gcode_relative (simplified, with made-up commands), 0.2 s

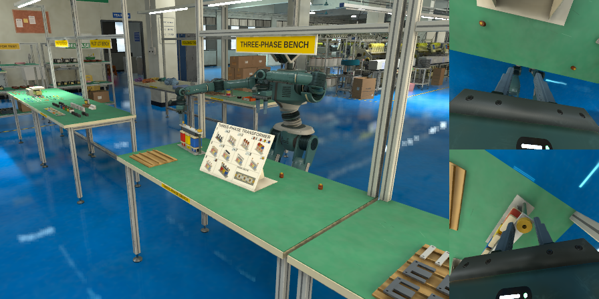R 539 -521 973, 0 0 -100, -75 -67 0, 40. L 421 123 1124, 0 0 -100, 0 -100 0, 43. Base. Camera 1843 1436 1506, -63 -72 -30, -75 66 0

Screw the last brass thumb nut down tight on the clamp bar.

T1 G91 G1 X0.0 Y0.0 Z0.0 A0.0 B0.0 C21.9 S0.0
